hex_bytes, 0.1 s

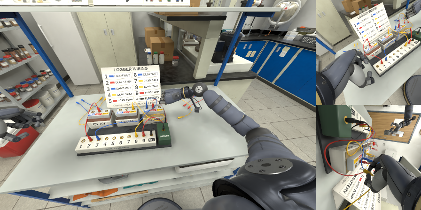R 31 410 502, -46 57 68, -84 -4 -54, 0, tips 16 36 106, 19 55 108, 7 45 63, -10 43 55, -22 42 51. L -446 327 218, 34 94 -4, -14 1 -99, 14, tips 17 -27 107, 17 -68 108, 6 -43 74, -10 -41 66, -21 -39 60. Base. Head -22 42. Camera 570, 0 67 74, 100 0 0

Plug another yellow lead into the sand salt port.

79C86281F7EC79A7CFFFF800800800800800800800800800800800800800800800800800800800800800DAC800800800800800800800800800800800800800800800800800800800800
